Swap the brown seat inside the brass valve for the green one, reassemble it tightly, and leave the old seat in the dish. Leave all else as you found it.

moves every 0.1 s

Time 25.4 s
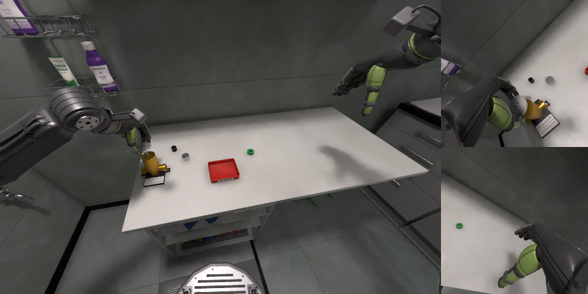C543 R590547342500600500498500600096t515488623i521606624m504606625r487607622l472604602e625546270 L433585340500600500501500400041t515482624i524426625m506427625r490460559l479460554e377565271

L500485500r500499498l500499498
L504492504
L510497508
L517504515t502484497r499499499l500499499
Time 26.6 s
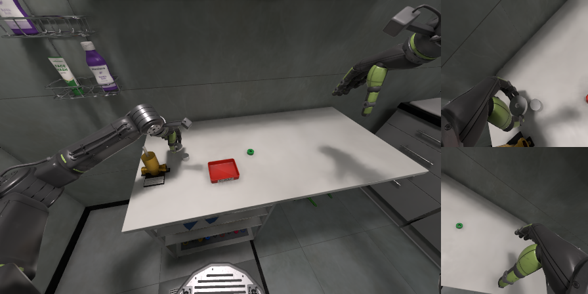C543 R590547342500600500498500600096t515488623i521606624m504606625r487607622l472604602e625546270 L454607360500600499501499400041t515483624i524426626m507428625r490458556l478458551e395575290

L508514507
L503506503
L501501500
hold
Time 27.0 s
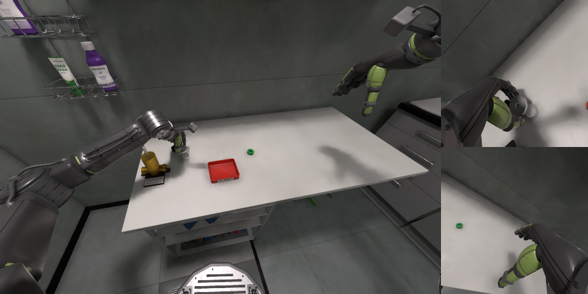C543 R590547342500600500498500600096t515488623i521606624m504606625r487607622l472604602e625546270 L457611362500600500501500400041t515483624i524426626m507428625r490458556l478458551e398578291

hold
R499499499 L502501495
L506504491
L508508490
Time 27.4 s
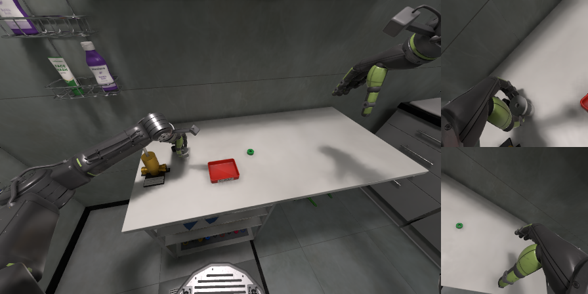C543 R590547342500600500498500600096t515488623i521606624m504606625r487607622l472604602e625546270 L459612360500600500501500400041t515483624i524426626m507428625r490458556l478458551e398578291

L507510491
L504509494
L501505498
L500502499
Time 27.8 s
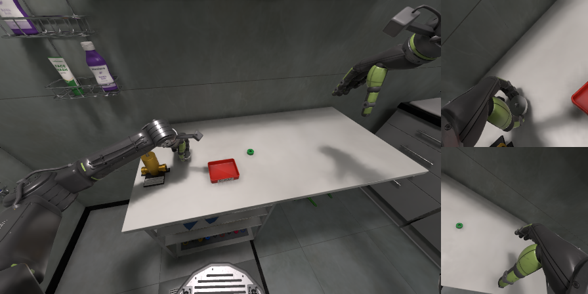C543 R590547342500600500498500600096t515488623i521606624m504606625r487607622l472604602e625546270 L460616359500600500501500400041t515483624i524426626m507428625r490458556l478458551e398581290

hold
hold
L499499499500502500500t501488498i499506499m499506498r500499500
L499499499500504500500t500496500i500502500m500502500
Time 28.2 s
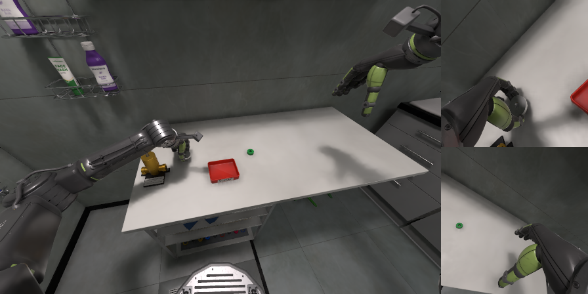C543 R590547342500600500498500600096t515488623i521606624m504606625r487607622l472604602e625546270 L460616359500600500499500400041t515483624i524426626m506428625r490458556l478458551e398581290

L499499499500504500500t500501500i500499500m500499500r500501500
L499498499t500503500i500497500m501497500r500501500
L499493499t500505500i500495500m500495500
L499488500500501500500t500514500i500486500m500484500r500500503l500501501
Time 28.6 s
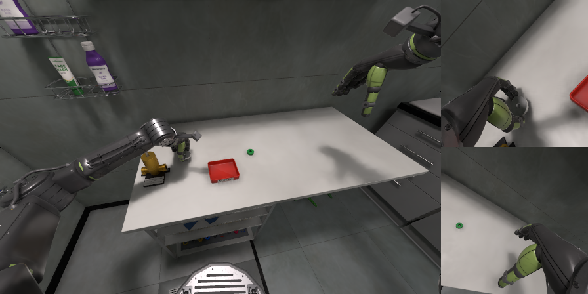C543 R590547342500600500498500600096t515488623i521606624m504606625r487607622l472604602e625546270 L460614359500600500496500400050t514487624i524422626m507423626r490458556l478458551e398580290

L499487500500505500500t501510500i500488500m500487500r500501504l501502505
L499489499501510500500t501505500r500501507l500501504
L498487498500519500500l500501503
L498484498500526500500r500500504l500500502
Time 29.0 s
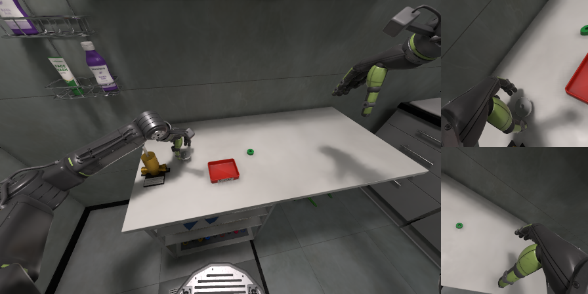C543 R590547342500600500498500600096t515488623i521606624m504606625r487607622l472604602e625546270 L460610358499600500480500402069t515495625i524412626m507412626r490460563l478460556e395577289

L495481497500530499500
L493481495500532499500r500500502l500500502
L490482494500533500500
L488483492500534500500l500500502
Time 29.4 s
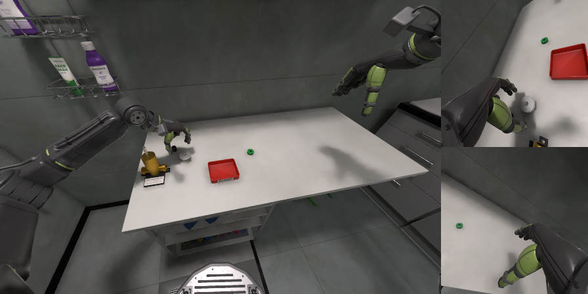C543 R590547342500600500498500600096t515488623i521606624m504606625r487607622l472604602e625546270 L457601356500600500432500426068t515495625i524411626m507412626r490460566l478460558e391573287

L488483492500533500500
L488484491500533500500l501500501
L488484491500534500500
L488485491500534500500l501501501
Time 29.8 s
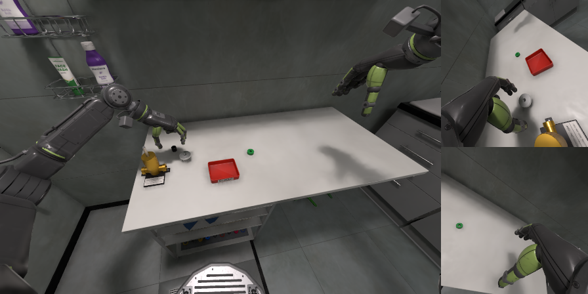C543 R590547342500600500498500600096t515488623i521606624m504606625r487607622l472604602e625546270 L453595353500600500407500463068t515495625i524411626m507412626r490460566l479460559e391571288

L487487490500533500500
L485490489500533501500e509490510
L483493488500533501500
L482496488500533500500
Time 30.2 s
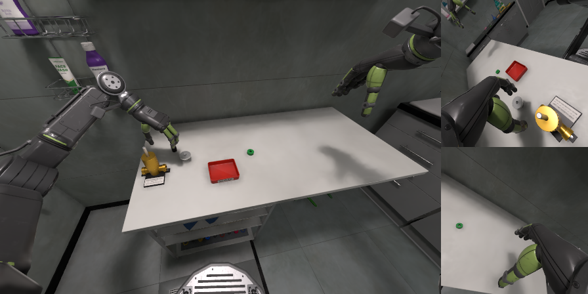C543 R590548342500600500498500600096t515488623i521606624m504606625r487607622l472604602e625546269 L445591348500600500402500518068t515495625i524411626m507412626r490460566l479461560e395568292

L483497488500533500500
L483497487500534501500e508485509
L483497487499533501500e505477507
L482496488499533501500e504473505
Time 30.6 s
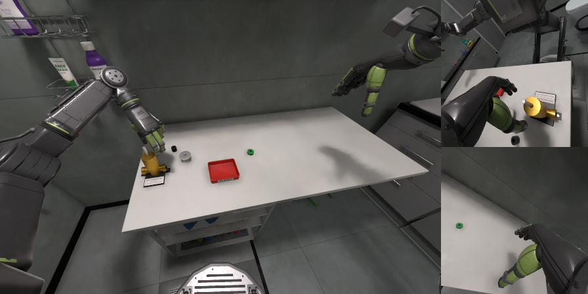C543 R590547342500600500498500600096t515488623i521606624m504606625r487607622l472604602e625546269 L438590343500600500423500564068t515495625i524411626m507412626r490460566l479461560e398562295

Re500500500 L485499489500532500500e503467503
L487503491500532500500e505461502
L489508493500532500500e510466505
L494513495500533501500e515475507
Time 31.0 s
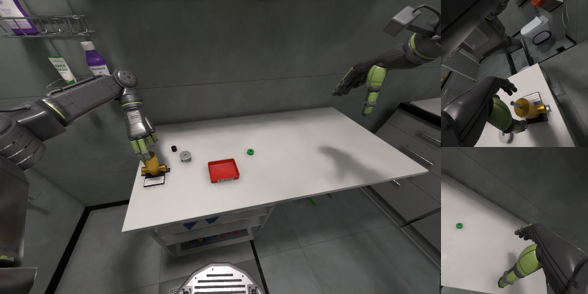C543 R590547342500600500498500600096t515488623i521606624m504606625r487607622l472604602e625546270 L433591340500600500457500590068t515495625i524411626m507412626r490460566l479461560e400546296

L497517498500531501500e516486508
L499518499499529500500e516493508
L499514499499523500500e512496506
L499508499500515500500e507498504
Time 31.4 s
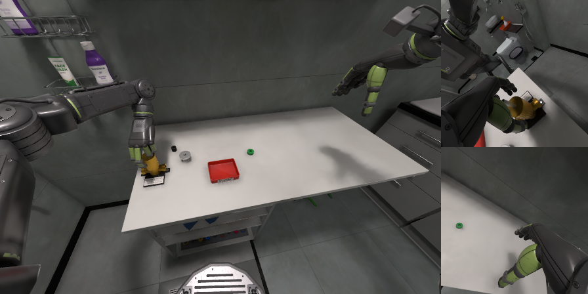C543 R590547342500600500498500600096t515488623i521606624m504606625r487607622l472604602e625546269 L433599340500600500498500600068t515495625i524411626m507412626r490460566l479461560e406542299

L499504499500508500500e504499502
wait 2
L500499499
Lt500496500i500504500m500505500
L503500498500497500500t500489500i500511500m500512500
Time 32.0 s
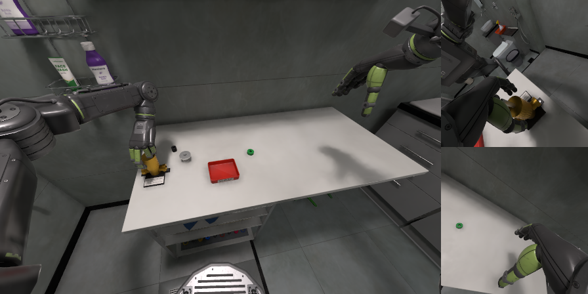C543 R590547342500600500498500600096t515488623i521606624m504606625r487607622l472604602e625546269 L433600340500600500505500600067t515494625i524412626m507412626r490460566l479461560e407542300

L506502498500495500500t500489500i500511500m500512500
L505501498500496500500t500489500i500511500m500512500
Lt500491500i500512500m500511500
Lt499503500i500506500m500506500
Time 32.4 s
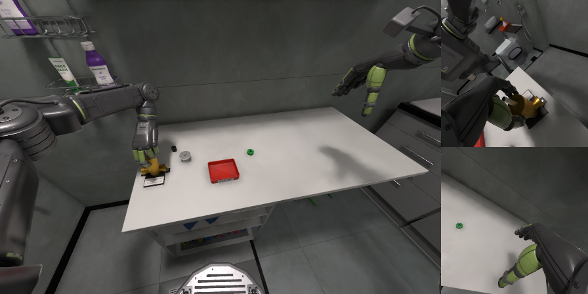C543 R590547342500600500498500600096t515488623i521606624m504606625r487607622l472604602e625546269 L435601339499600499500501600044t516484625i524425626m507426626r490460566l479461560e407542300

Lt499496499i499504499m500503499
Lt501478495i498511497m499510496r500500498l500500498
L499500500t503461488i498518495m499516493r500500497l500500497
Lt504456484i498522493m499519491l501500497
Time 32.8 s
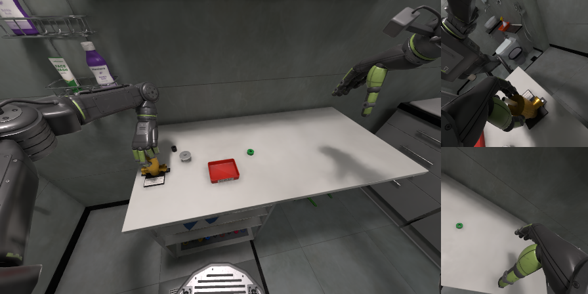C543 R590547342500600500498500600096t515488623i521606624m504606625r487607622l472604602e625546269 L435601339500600499500501600040t515483624i524427626m506429625r490460564l479461558e407542300

Lt504456484i497524493m499522491r500500497l501500497
L499499499501496500500r500500497
L499499499501491500500i497524493l500500498
L500499499500484499500t505458485i498523493m500520492r500500497l500500498
